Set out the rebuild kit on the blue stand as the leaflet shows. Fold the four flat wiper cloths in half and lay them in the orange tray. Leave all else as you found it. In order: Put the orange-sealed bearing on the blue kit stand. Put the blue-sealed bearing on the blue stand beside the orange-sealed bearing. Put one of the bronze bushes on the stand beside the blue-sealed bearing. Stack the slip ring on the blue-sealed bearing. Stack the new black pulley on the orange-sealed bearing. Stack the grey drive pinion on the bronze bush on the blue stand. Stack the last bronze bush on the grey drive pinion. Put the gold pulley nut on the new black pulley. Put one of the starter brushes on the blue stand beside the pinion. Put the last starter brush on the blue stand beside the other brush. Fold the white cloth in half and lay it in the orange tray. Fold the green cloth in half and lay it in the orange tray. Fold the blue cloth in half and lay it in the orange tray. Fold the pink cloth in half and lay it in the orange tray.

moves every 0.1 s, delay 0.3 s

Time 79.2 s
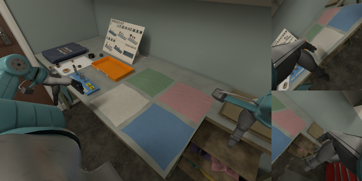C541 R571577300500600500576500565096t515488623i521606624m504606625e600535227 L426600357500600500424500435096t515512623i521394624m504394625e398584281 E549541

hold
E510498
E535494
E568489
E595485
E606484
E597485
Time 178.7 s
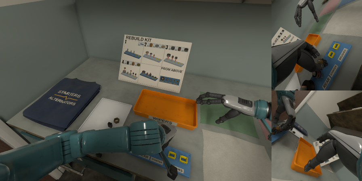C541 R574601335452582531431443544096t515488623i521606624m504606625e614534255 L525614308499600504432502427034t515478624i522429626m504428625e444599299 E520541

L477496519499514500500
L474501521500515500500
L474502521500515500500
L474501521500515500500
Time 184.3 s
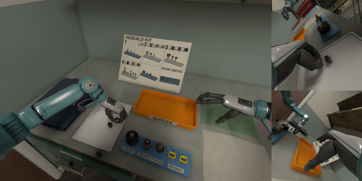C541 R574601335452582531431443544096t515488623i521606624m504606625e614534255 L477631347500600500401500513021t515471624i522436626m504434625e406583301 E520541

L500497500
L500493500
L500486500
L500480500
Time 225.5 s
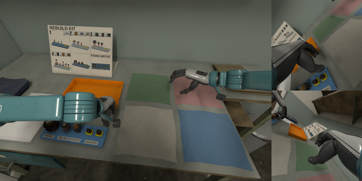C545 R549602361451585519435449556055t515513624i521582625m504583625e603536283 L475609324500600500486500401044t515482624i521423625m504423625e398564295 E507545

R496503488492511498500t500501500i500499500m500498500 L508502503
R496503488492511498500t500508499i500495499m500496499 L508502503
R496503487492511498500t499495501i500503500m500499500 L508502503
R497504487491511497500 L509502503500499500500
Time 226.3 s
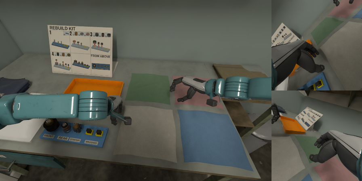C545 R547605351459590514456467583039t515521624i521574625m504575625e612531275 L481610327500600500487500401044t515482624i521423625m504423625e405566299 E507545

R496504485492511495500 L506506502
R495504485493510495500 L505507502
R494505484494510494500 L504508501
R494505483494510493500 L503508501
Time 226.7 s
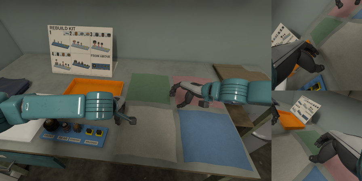C545 R545607344467594508470482594044t515518624i521576625m504576625e615535272 L485613328500600500487500401044t515482624i521423625m504423625e408567300 E507545

R494505483494511493500 L502509501
R494504483495511492500 L501509501
R494505482496510492500 L501509500e500501500
R494505481497510491500 L501508500
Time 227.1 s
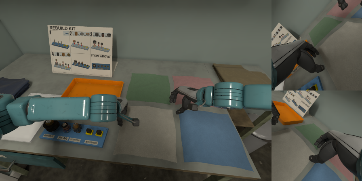C545 R543609337476597503484493598044t515517624i521576625m504576625e615536273 L487616328500600500487500401044t515482624i521423625m504423625e410569300 E507545

R494506481498510491500 L500508501
R494508482499510490500 L500509500
R495511485500510491500 L500509500
R497518489500506494500 L500508500
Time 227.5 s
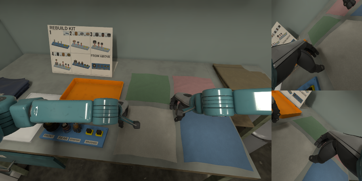C545 R541611329488599500499500600044t515517624i521576625m504576625e610536278 L487619329500600500487500401044t515482624i521423625m504423625e410570300 E507545

R498525493500502497500 L500507500
R499524497 L500506500
R500520499500500500500 L500504500
R500514500 L500503500
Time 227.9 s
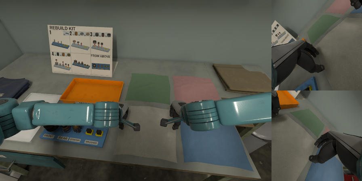C545 R539614323498600500512500599044t515517624i521576625m504576625e603539283 L487623329500600500487500401044t515482624i521423625m504423625e411572299 E507545

R500508500
R500504500
hold
hold
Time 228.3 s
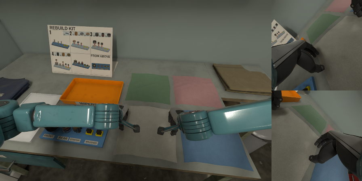C545 R539624322500600500513500599044t515517624i521576625m504576625e601545284 L487625329500600500488500401044t515482624i521423625m504423625e411573298 E507545

hold
L500501500
R500502500 L500503500
R500505500 L500505500
R500507500 L500507499
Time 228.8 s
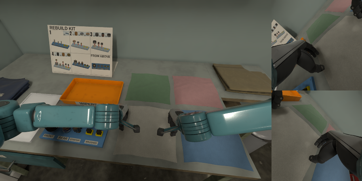C545 R539625322500600500512500599044t515517624i521576625m504576625e601545284 L487625329500600500487500401044t515482624i521423625m504423625e411573298 E507545

R500508500 L500509499
R500509500 L500510500
R500508500 L500508501
R500506500 L500506500501500499500
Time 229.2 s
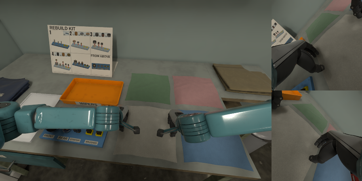C545 R539628322500600500512500599044t515517624i521576625m504576625e601546285 L487628328500600500487500401044t515482624i521423625m504423625e411574298 E507545

R500504500 L500504500
L500503500
R500501500
hold
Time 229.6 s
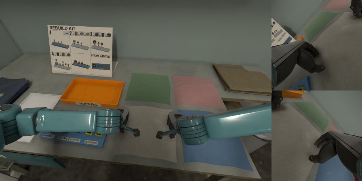C545 R539631322500600500512500599044t515517624i521576625m504576625e600548285 L487631329500600500487500401044t515482624i521423625m504423625e411575297 E507545

hold
Rt500503500i500498500m500498500 Lt501496500i500503500m500502500
Rt500506500i500496500m500496500 Lt501494500i500505500m500505500
Rm500496500
Ri500496501m500496501 Li500505500m500505500
Rt500505500i500496501m500496501 Lt501494500i500505500m500505500
Ri500496500m500495500 Li500505500
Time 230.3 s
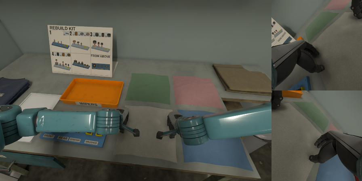C544 R539631322500600500512500599041t515519624i521575625m504574625e600549285 L487631329501600500487501401042t514482624i521425625m504425625e411576297 E507545

Rt500505500i500494500m500494500 Lt501494500i500506500m500505500
R500501500t500505500i500494500m500494500 L499502500t501499500i500506500m500505501
Rt500505500i500495500m500494500 Li500506499m500505500
Rt500505500i500494500m500494500 Li500507500m500505500
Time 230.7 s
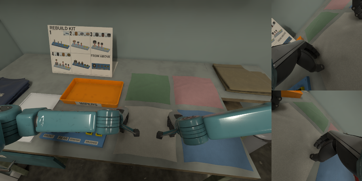C544 R539631322500600500512500599031t515524625i521570626m504570626e600549285 L487631329501600500487500401034t514480625i521430626m504431625e411576297 E507545

Rt500505500i500494500m500494500 Li500506500m500506500
Rt500506500i500494500m500493500 Li500505500m500505500
Rt500506499i500493499m500493499 Li500507500m500506500
Rt500506500i500493500m500493499 Li500507499m500506499
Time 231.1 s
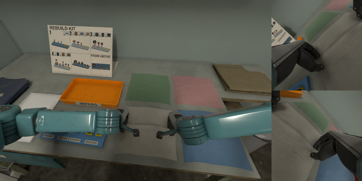C545 R539631322500600500512500599020t515529625i521563626m504564626e600549285 L487631329501600501487501401028t515480625i521437625m504437625e411576297 E507545

Rt500505500i500494500m500494499 Li500506499m500501499
Rt500504500i500493499m500495500 Li500506499
Rt500506500i500492498m500495500
Rt500506500m500495500 Li500504500
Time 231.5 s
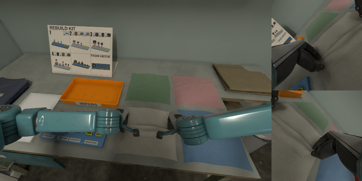C545 R539631322500600500512500599006t515536624i521556626m504556625e600549285 L487631329501600501487501401022t515480625i521444626m504442626e411576297 E507545

Rt500508499i500497499m500494499 Li500504500
Rt501507498i499495499m500498499 Li500504499
Rt501511496i499492497m500496497 Lt500493499i499501499m500501500
Rt502513495i499490496m500495497 Lt500488498i499503499m500503499
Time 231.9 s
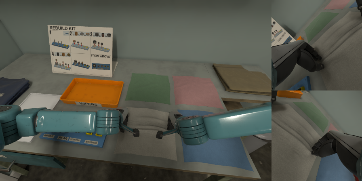C545 R539631322500600500512500599000t515538626i522552626m504551626e600549285 L487631329501600500487501401018t515479625i521449625m504441625e411576297 E507545

Lt501486497i500501499m500504499
Lt501487498i500501499
L500501501m500503500
hold
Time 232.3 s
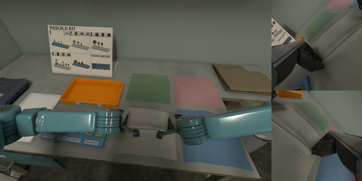C544 R539631322500600500512500599000t514539625i522549625m504550625e600549285 L487631328501600500487500401011t515476624i520456623m504442625e411576297 E507545

Li500504499
Lt500494499m501502500
Li499505498
Lt500492499i499505498m500503500
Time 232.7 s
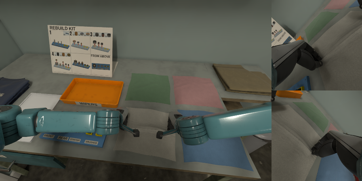C544 R539631322500600500512500599000t514539625i522548625m503549625e600549285 L487631329500600500487500401003t516468623i521454624m504446624e411576297 E507545

R500500500 L500499500t500492498
R500497500 L500497501
R500493500 L500493501t500492498m500502500
R501488500 L500488500e500492505
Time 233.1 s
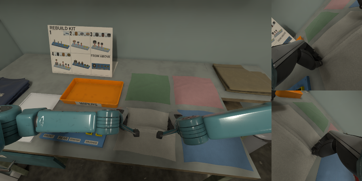C544 R539631322500600500512500599000t514539625i522548625m503549625e600549285 L487631329501600500487500401001t516467624i521454624m505448624e411576297 E507545

R501483500 L500483500m500501499
R500479501 L500479500t500492498m500501499
R500478501 L500478500
R500478500 L500478500499500501500
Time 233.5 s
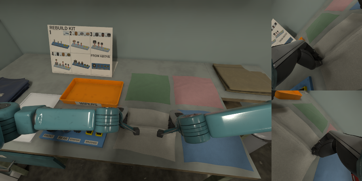C545 R539627322500600500512500599000t513539625i522547625m503549625e601547284 L487627328500600501487501401000t516466624i521454624m504451624e410574298 E507545

R500478500 L500478500
R500478500 L500478500
R500478501 L500478500
R500478500 L500478500
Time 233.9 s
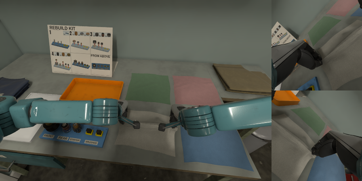C545 R539617322500600500512500599000t513539625i522547625m503549625e603541284 L487618328500600500487500401000t515466624i521454624m504451624e410570300 E507545

R500478500 L500478500e501487505
R500478501 L500478500e501488505
R500478500 L500478501e501488505
R500479500499500500500 L500479500
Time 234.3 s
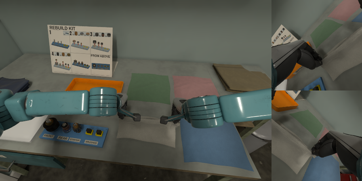C545 R539608322500600500512500599000t513539625i522547625m503549625e604536283 L487608328500600500488500401000t515466624i521454624m504451624e411567301 E507545

R500480500 L500480500
R500483500 L501482500
R500486500 L500486500
R500489500 L500489500
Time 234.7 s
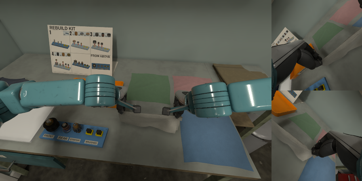C545 R539599322500600500513500599000t513539625i522547625m503549625e605530281 L487599329500600500488500401000t515466624i521454624m504451624e411562304 E507545

R500492500 L500493500
R500496500 L500496500
hold
R500499501
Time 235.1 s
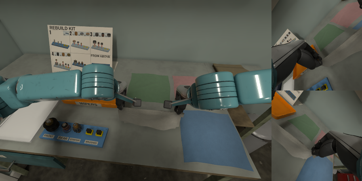C545 R539593322500600500513500599000t513539625i522547625m503549625e605526280 L487593328500600500487500401000t515466624i521454624m504451624e412559305 E507545

hold
R500500500
hold
hold
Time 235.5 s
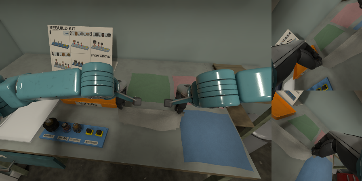C545 R539592322500600500513501599000t513539625i522547625m503549625e606526280 L487593329500600500487500401000t515466624i521454624m504451624e412558305 E507545

hold
hold
hold
hold
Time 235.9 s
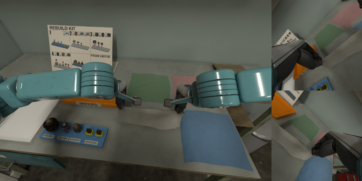C545 R539593322500600500513500599000t513539625i522547625m503549625e606526280 L487593329500600500487500401000t515466624i521454624m504451624e412558305 E507545

hold
hold
hold
hold
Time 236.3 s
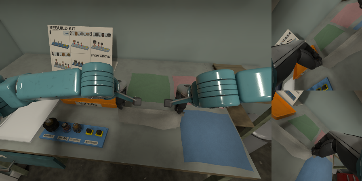C545 R539593322500600500513501599000t513539625i522547625m503549625e606526280 L487593329500600500487500401000t515466624i521454624m504451624e412558305 E507545

R500498502 L500498503
R500496505 L500496506
R500493511 L501492510
R501490516 L501490515
R501488523 L501488523
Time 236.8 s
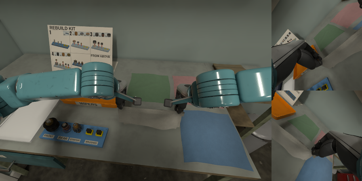C545 R539592323500600499513501599000t513539625i522547625m503549625e606526280 L487593329500600500488500401000t515466624i521454624m504451624e412558305 E507545

R501488528501501500500 L501487529
R502490532e491495505 L502488532501500500500
R503493532e491495505 L503492533
R505496533 L503496533e508492505
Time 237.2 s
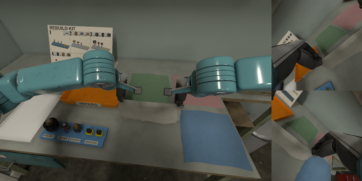C545 R539588329500600499513501599000t513539625i522547625m503549625e604524281 L488589335500600500487500401000t515466624i521454624m504451624e413556306 E507545

R505498534 L504498534
R504499534 L504499534
R504499533 L504499534
R504500533 L504499534
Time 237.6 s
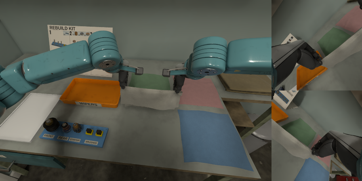C545 R541585343500600500513500599000t513539625i522547625m503549625e601523283 L489585349499600500487500401000t515466624i521454624m504451624e416552308 E507545

R504500534 L504500534
R505499534 L504500534
R505499533 L504499534
R504499530 L503499531
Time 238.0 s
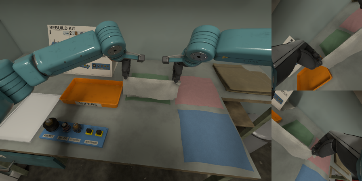C545 R543585357500600500513500599000t513539625i522547625m503549625e596525286 L491584364499600500488500401000t515466624i521454624m504451624e422551310 E507545

R503500526 L503500527
R502500521 L503500521
R502500516 L502499517
R502500511 L501499512
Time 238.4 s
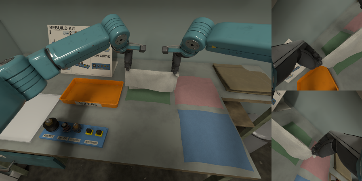C545 R545584371500600500513500599000t513539625i522547625m503549625e588528291 L493584378499600500487500401000t515466624i521454624m504451624e430549312 E507545

R501499507 L501500507
hold
R500500501
hold
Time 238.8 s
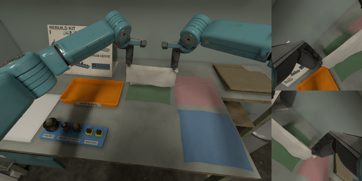C545 R545584378500600500513500599000t513539625i522547625m503549625e583530293 L493584385500600500487500401000t515466624i521454624m504451624e437547312 E507545

hold
hold
hold
hold
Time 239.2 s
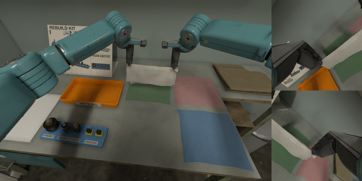C545 R546584379500600500513500599000t513539625i522547625m503549625e582530293 L494584386500600500487500401000t515466624i521454624m504451624e437547312 E507545

hold
B500504500
B502513500
B504525500
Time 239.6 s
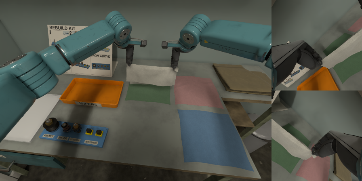C545 R545584379500600500513500599000t513539625i522547625m503549625e582530293 L494584386500600500488500401000t515466624i521454624m504451624e437547312 E507545

B505536501
B506545501
R499500500500500499500 B507553501
B507559501
